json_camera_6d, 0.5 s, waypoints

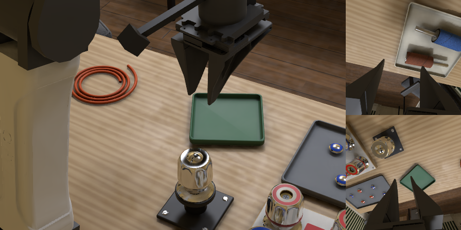R 36 -30 718, 7 76 65, -74 -40 54, 29. L -439 -257 1052, 6 77 64, -89 -25 39, 75. Camera 594, -4 -75 -66
{"right": {"position": [0.036, -0.030, 0.718], "rotation": [-0.665, 0.519, -0.537, -0.744, -0.397, 0.538], "gripper": 0.029}, "left": {"position": [-0.439, -0.257, 1.052], "rotation": [-0.456, 0.588, -0.668, -0.888, -0.249, 0.387], "gripper": 0.075}}

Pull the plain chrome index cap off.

{"right": {"position": [0.032, 0.023, 0.670], "rotation": [-0.762, 0.452, -0.465, -0.645, -0.457, 0.613], "gripper": 0.029}, "left": {"position": [-0.439, -0.257, 1.052], "rotation": [-0.456, 0.588, -0.668, -0.888, -0.249, 0.387], "gripper": 0.075}}
